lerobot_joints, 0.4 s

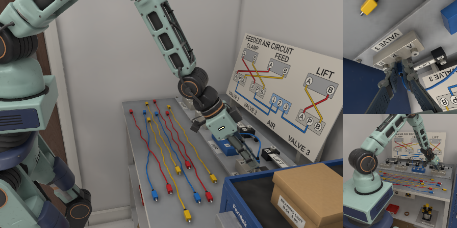R joints 26 50 4 101 14 -10 -15, 652 -261 77, 58 -25 -77, 40 92 1, 12. Torso joints 401. Base. Camera 272 -794 504, 23 87 -43, 97 -25 2
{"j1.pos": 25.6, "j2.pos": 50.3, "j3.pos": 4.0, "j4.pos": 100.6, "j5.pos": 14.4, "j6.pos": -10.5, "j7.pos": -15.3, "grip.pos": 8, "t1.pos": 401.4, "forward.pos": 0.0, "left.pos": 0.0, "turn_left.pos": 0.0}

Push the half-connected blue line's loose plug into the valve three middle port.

{"j1.pos": 25.3, "j2.pos": 50.6, "j3.pos": 3.6, "j4.pos": 100.0, "j5.pos": 14.6, "j6.pos": -9.3, "j7.pos": -15.3, "grip.pos": 0, "t1.pos": 400.5, "forward.pos": 0.1, "left.pos": -0.3, "turn_left.pos": 0.0}
